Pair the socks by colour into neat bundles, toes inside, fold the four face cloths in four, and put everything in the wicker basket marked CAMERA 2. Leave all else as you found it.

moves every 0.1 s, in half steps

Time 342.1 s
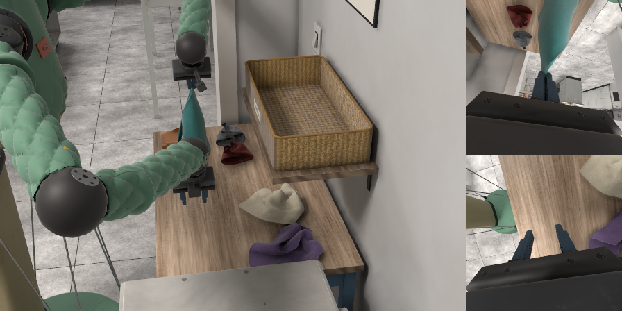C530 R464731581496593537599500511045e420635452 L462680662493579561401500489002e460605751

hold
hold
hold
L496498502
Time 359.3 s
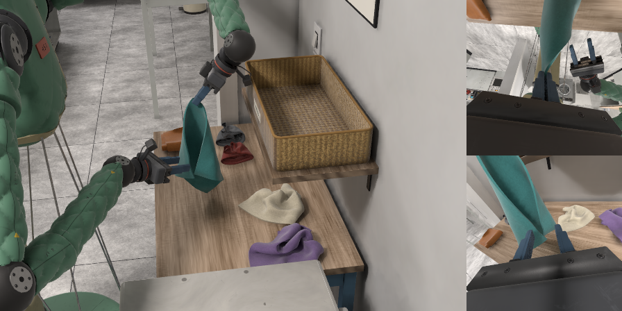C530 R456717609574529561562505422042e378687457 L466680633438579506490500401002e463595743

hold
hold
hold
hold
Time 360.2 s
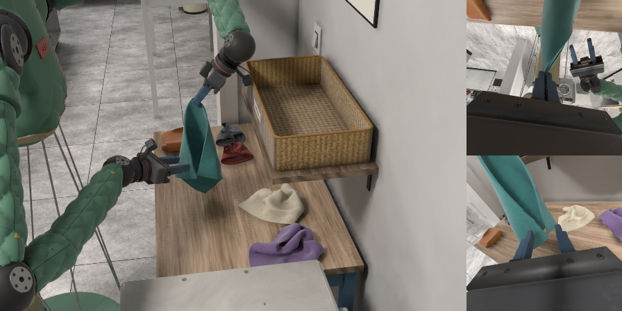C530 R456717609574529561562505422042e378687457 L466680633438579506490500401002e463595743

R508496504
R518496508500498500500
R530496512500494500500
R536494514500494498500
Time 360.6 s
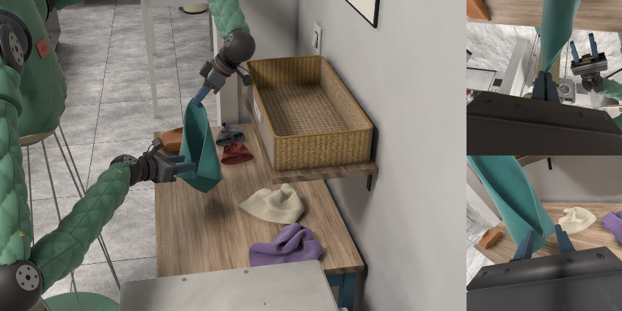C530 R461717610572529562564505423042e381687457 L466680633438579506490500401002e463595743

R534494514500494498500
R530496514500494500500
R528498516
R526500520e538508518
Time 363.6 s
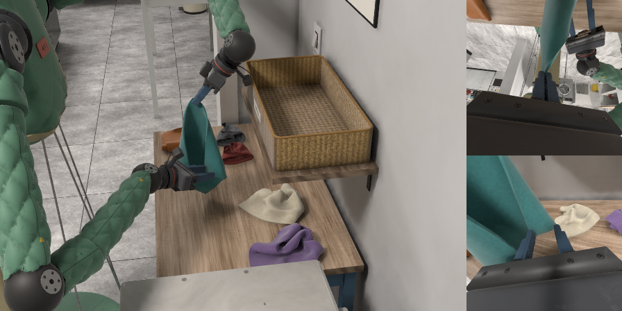C530 R473731619577530557559502419039e386702471 L466680633438579506490500401002e463594743

R490496500
R484494500
R482492500
R480492502
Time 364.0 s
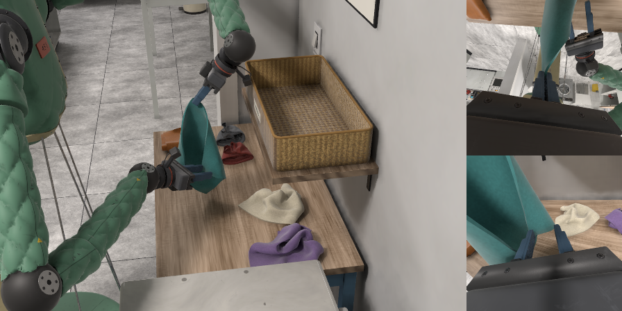C530 R471731618577530557559502419039e384702470 L466680633438579506490500401002e463594743

R482494504
R484496506
R488496508
hold
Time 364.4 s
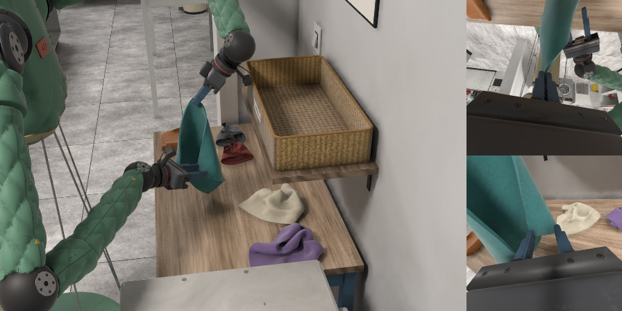C530 R468730619577530557559502419039e383703470 L466680633438579506490500401002e463594743

hold
hold
hold
hold
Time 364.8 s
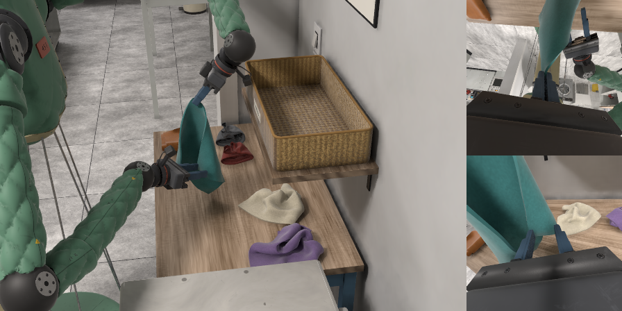C530 R468730619577530557559502419039e383703470 L466680633438579506490500401002e463594743

hold
hold
hold
hold
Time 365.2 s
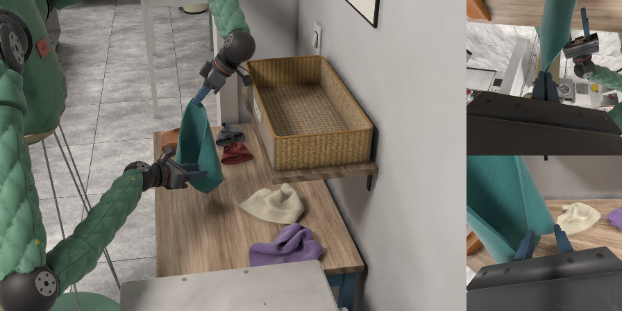C530 R468730619577530557559502419039e383703470 L466680633438579506490500401002e463594743

hold
hold
hold
hold
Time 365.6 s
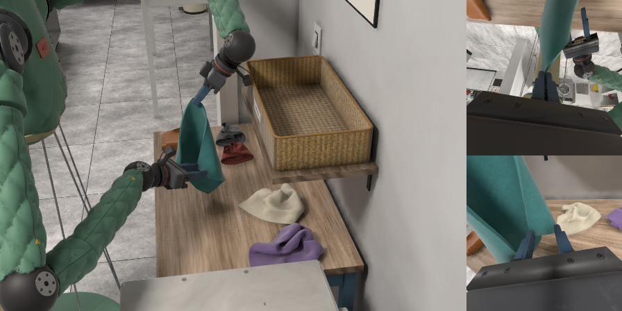C530 R468730619577530557559502419039e383703470 L466680633438579506490500401002e463594743

hold
hold
hold
hold
R494494500502500498500
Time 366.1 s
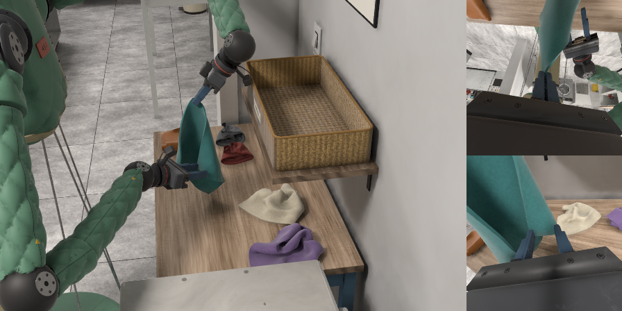C530 R468730619577530557559502419039e383703470 L466680633438579506490500401002e463594743

R492486498
R490478496500502496500e506492494
R490470496502502496500
R492464498502502496500
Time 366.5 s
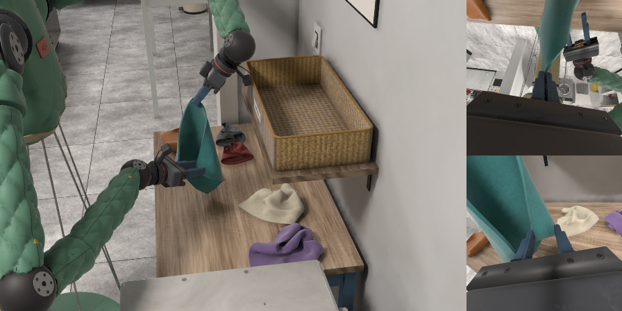C530 R467726618578527556558502419039e382702469 L466680633438579506490500401002e463594743

R494462500502502494500
R498458500504502492500
R500452502504504492500
R502448502504504492500e514500502
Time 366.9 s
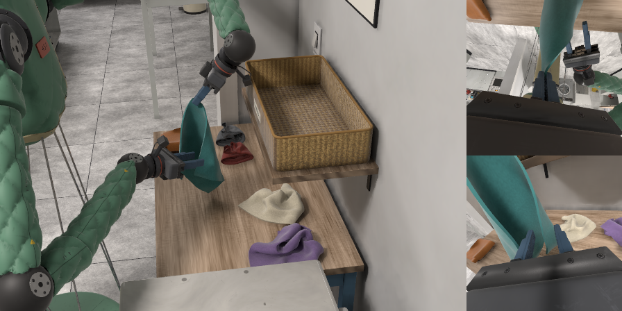C530 R467717618580522555557501418039e381702469 L466680633438579506490500401002e463594743

R502446502504502494500
R504454502502502494500
R502464502502502496500
R500478502
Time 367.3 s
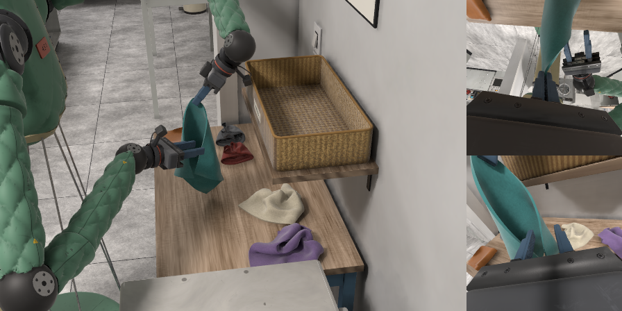C530 R467708618582518555555501417039e383701469 L466680633438579506490500401002e463595743

hold
R498498502
hold
hold
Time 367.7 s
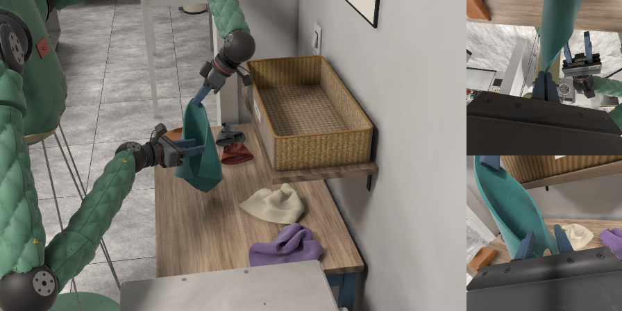C530 R468708618582518554555501417039e383701469 L466680633438579506490500401002e463594743

hold
hold
hold
hold
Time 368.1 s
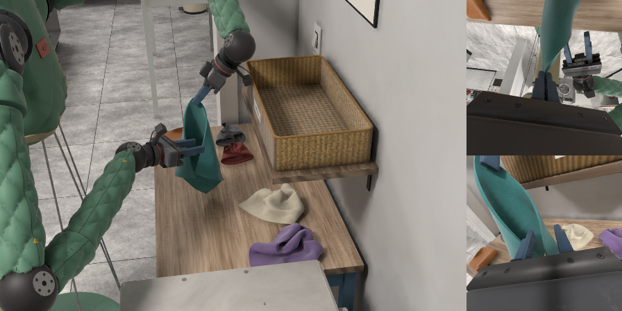C530 R468708618582518554555501417039e383701469 L466680633438579506490500401002e463594743

hold
hold
hold
hold
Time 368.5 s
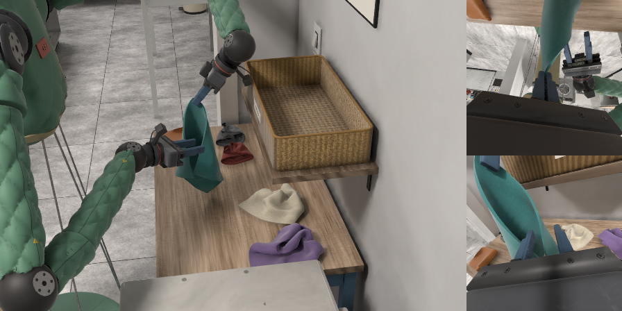C530 R468708618582518554555501417039e383701469 L466680633438579506490500401002e463594743

hold
hold
hold
hold
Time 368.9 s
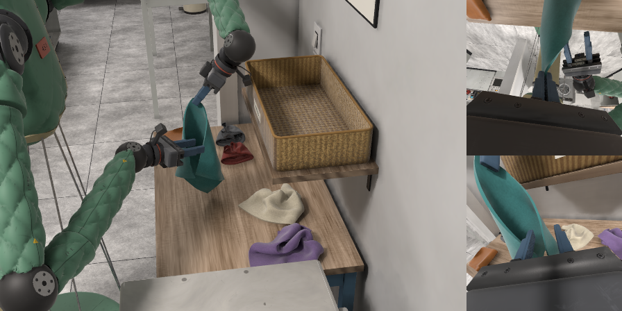C530 R468708618582518554555501417039e383701469 L466680633438579506490500401002e463594743

hold
hold
hold
hold
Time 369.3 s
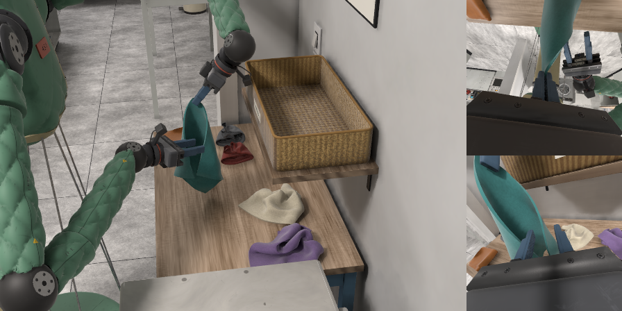C530 R468708618582518554555501417039e383701469 L466680633438579506490500401002e463594743

hold
hold
hold
hold
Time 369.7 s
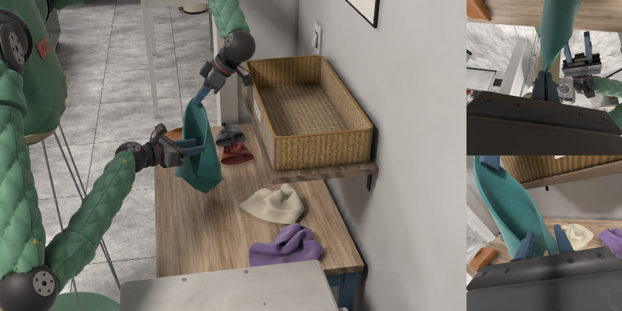C530 R468708618582518554555501417039e383701469 L466680633438579506490500401002e463594743

hold
hold
hold
hold
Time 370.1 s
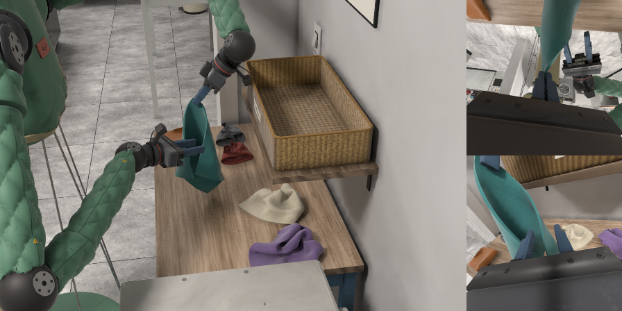C530 R468708618582518554555501417039e383701469 L466680633438579506490500401002e463594743

hold
hold
hold
hold
hold
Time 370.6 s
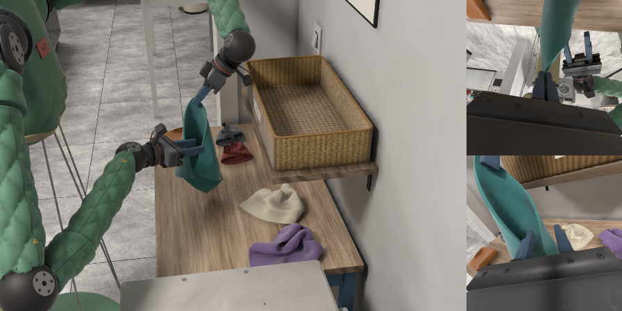C530 R468708618582518554555501417039e383701469 L466680633438579506490500401002e463594743

hold
hold
hold
hold
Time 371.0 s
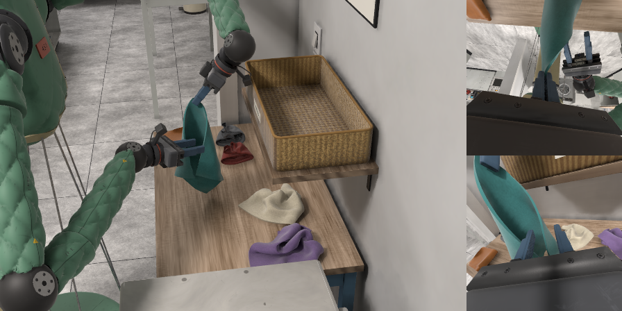C530 R468708618582518554555501417039e383701469 L466680633438579506490500401002e463594743

hold
hold
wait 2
R506498506
R516498512
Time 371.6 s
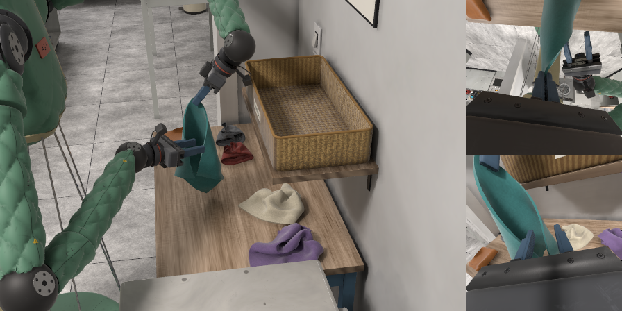C530 R468708618582518554555501417039e384701469 L466680633438579506490500401002e463594743

R526498518
R528500520
R528502518
R524504514e528506518
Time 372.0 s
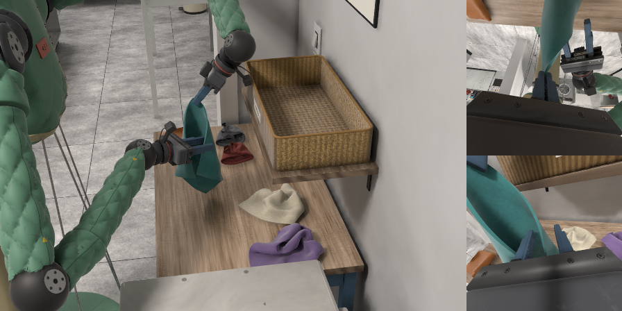C530 R475708622582518554555501417039e388704473 L466680633438579506490500401002e463594743

R514504512e522504514
R506504508500500500496e514504510
R500510502e506502506
R496514500498502500496
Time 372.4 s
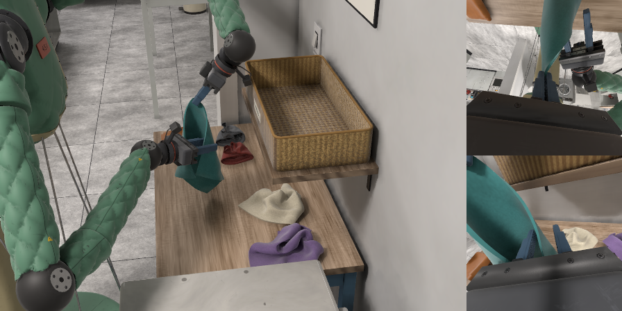C530 R477710623582518554555501416035e390705475 L466680633438579506490500401002e463594743

R494518498
R494520498498500502497
R492522496498500502500
R492524496498502502497
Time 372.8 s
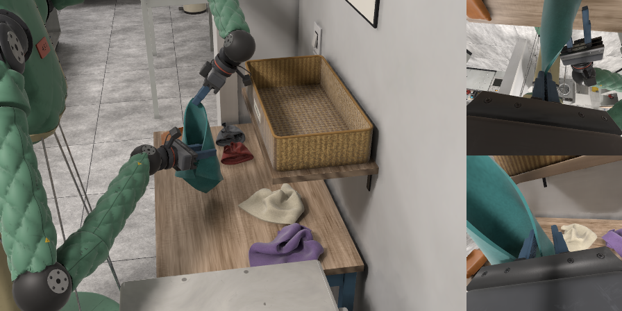C530 R476715622582519554554501416029e388706475 L466680633438579506490500401002e463594743

R492526494
R492524496498502502500
R492522496
R494520496498500502500e504498500
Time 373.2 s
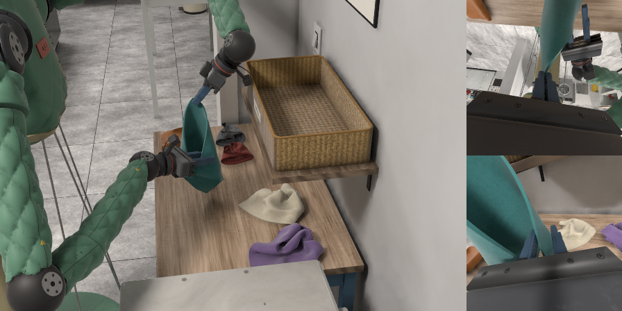C530 R475720621583521552553500415026e384707475 L466680633438579506490500401002e463594743

R494522496498500502500e506496498
R494520498498502502497
R492522498498502502500
R492520498496500502500
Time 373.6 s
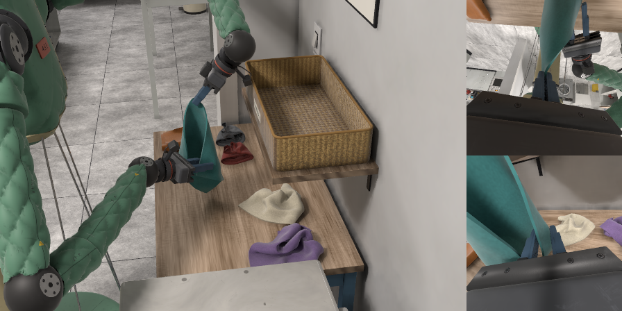C530 R474725620583523551553500415023e383707475 L466680633438579506490500401002e463594743

R494520496496500504497
R494520496
R494516498
R494510500
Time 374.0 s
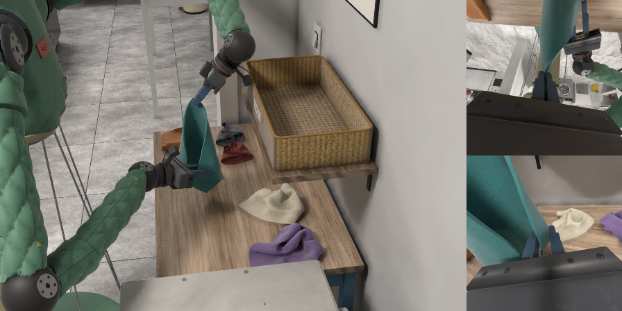C530 R473730619582525551553500415020e382707474 L466680633438579506490500401002e463595743

R496504502498502502500
R498500502
R498498502500500500503
hold
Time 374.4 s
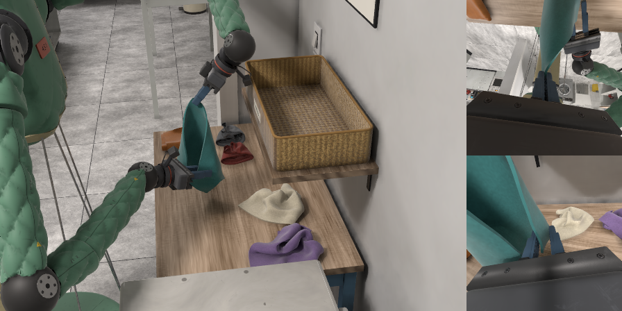C530 R473731619582526550552500415020e382708475 L466680633438579506490500401002e463595743

hold
hold
R498496502500500500497
hold
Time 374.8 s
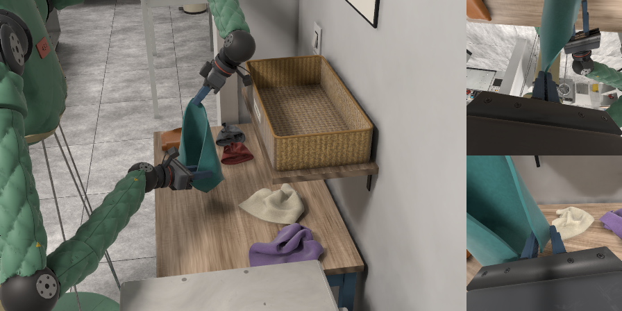C530 R473731619582526550552500415020e381708475 L466680633438579506490500401002e463595743

hold
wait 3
R498498502500500500503
hold
R494498500
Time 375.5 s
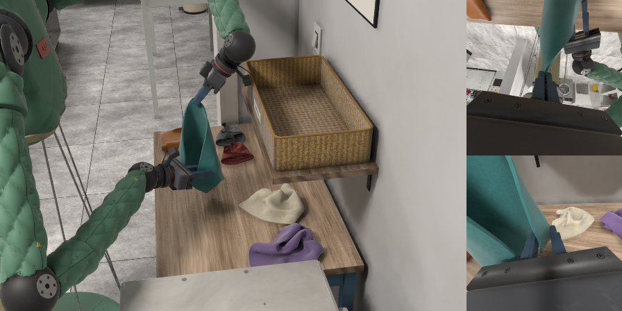C530 R473731619582526550552500415023e382708475 L466680633438579506490500401002e463594743

R490498496500500498495
R488498496
R488496496500500500490
R490496498
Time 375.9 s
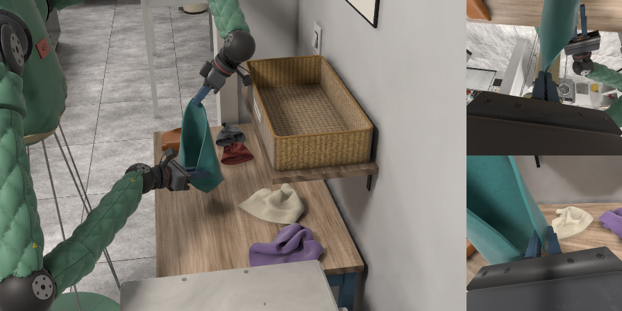C530 R471731618582526550552500415013e380707474 L466680633438579506490500401002e463595743

R494498498500500500497
R496498500
hold
R496498502498500500497
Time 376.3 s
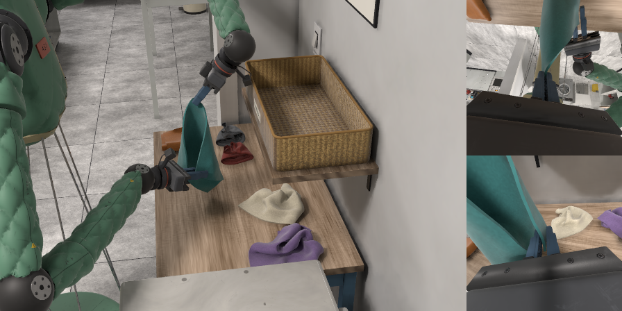C530 R471731617582526550552500415005e379707473 L466680633438579506490500401002e463595743

R496498502498500500497
R498498502500500500497
hold
hold
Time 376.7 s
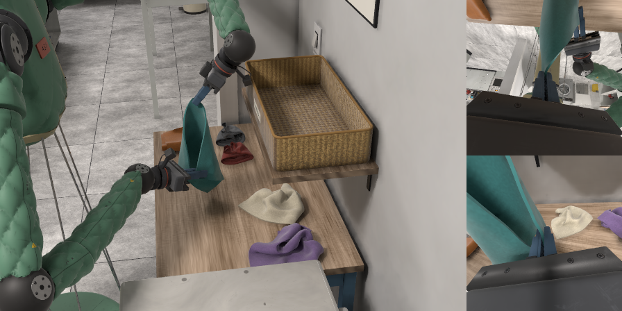C530 R471731617582526550552500415003e379707473 L466680633438579506490500401002e463595743

R496496502500500500504
R496496502500500500495
hold
R498498500
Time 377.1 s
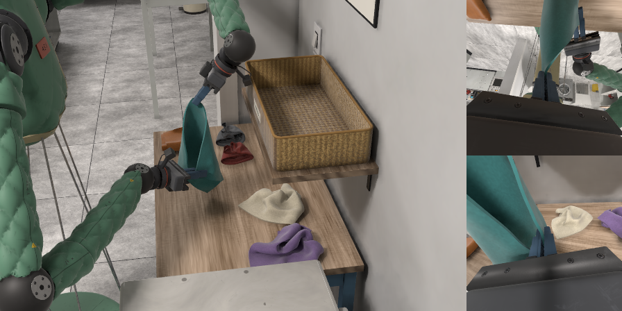C530 R471731617582526550552500415003e379707473 L466680633438579506490500401002e463595743

hold
hold
hold
R498498500
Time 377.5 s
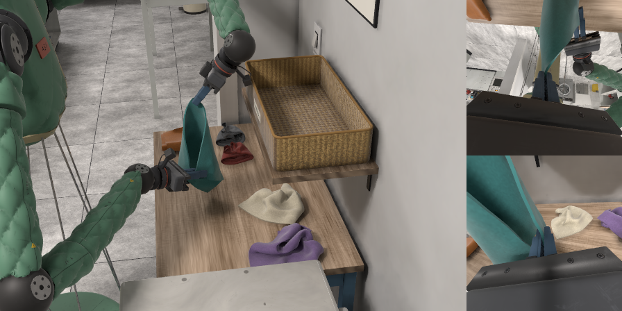C530 R471731617582526550552500415003e379707473 L466680633438579506490500401002e463595743

hold
hold
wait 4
R498490502496496502500e526486494 L498498508498502496500
R496482502492492504500e540472486 L496498514496508494500
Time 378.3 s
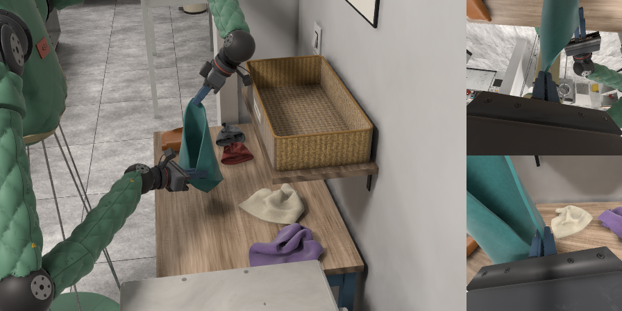C530 R471730617582527551553499415003e380706472 L466680633439579506489499401002e462594743

R496476502488490504500e554460480 L494498520494514492500
R494472502484486506500e562450478 L492498526492518492500
R492468504482484508500 L494498530490520490500
R492468506482482510500 L492498530488520490500
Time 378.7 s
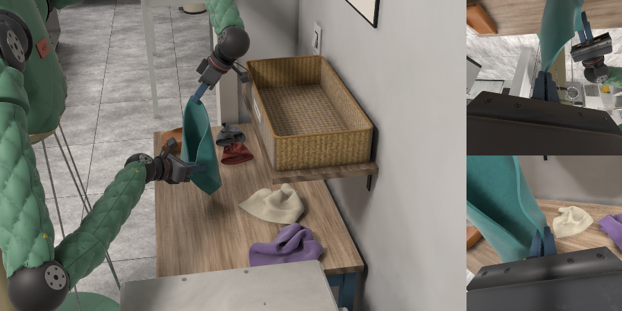C530 R470725617576536555561493421003e391696467 L465681638445583509476495403002e460593748

R492470508484484510500 L490500530490520490500
R490470506482484508500 L492500532490520490500
R488472506482482508500 L492502530490520490500
R488472506482482508500 L490502532490520490500e484500530
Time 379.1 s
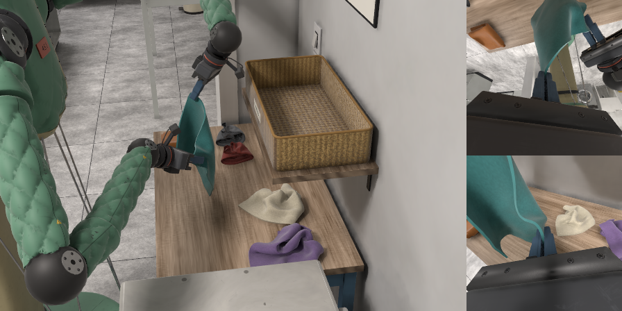C530 R468719618566548558570488430003e402686464 L464681644453588510462490408002e457594754

R488472508484484508500 L488502534490520490500e484502526
R488474510482484510500 L488502534490522488500e482502530
R488478510482484510500 L488504534490522488500e480504534
R486478510482482508500 L490504536490520490500
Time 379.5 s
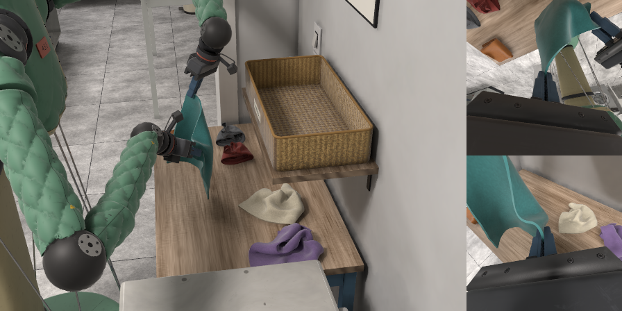C530 R466714620556559558579485440003e413677464 L462683651462592510447487416002e452593762

R486480510484482508500 L488504536490520490500
R488482510484484508500 L488504536490520490500
R486484510482484510500 L486504536490520490500
R484484512482484510500 L486506536490520490500
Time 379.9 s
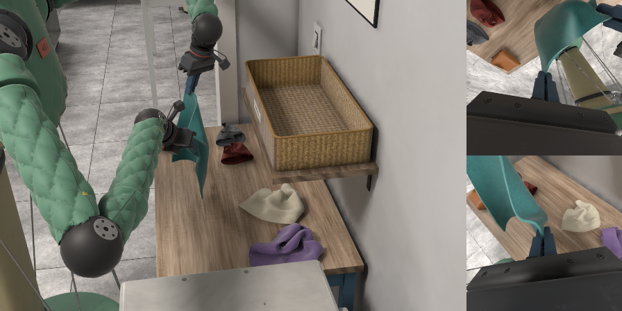C530 R464711621545569557586483452003e422671466 L460684658470595508435485426002e446594771

R484486514482484508500 L488506536490520490500
R484488514482484508500e552472524 L486506538490522490500e466508540
R482488516484484508500 L484508538490522490500e464508544
R482490518484482510500 L480510538490520490500e462512542
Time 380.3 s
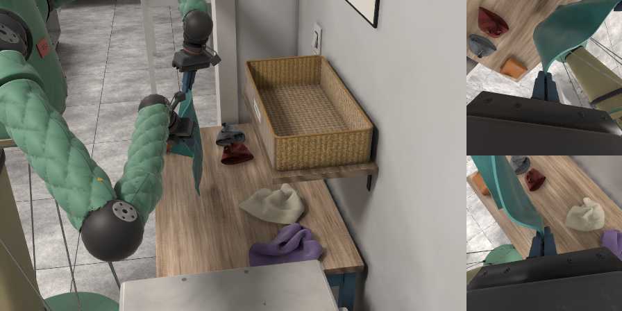C530 R461709624535578552592483464003e431666470 L457686666478597505423486438002e438595780

R480490522482482510500 L478512540490520490500
R478490522482484508500 L478512540490520490500
R476490526482484508500 L476514542490520490500
R476490528482484508500 L474516542490520488500
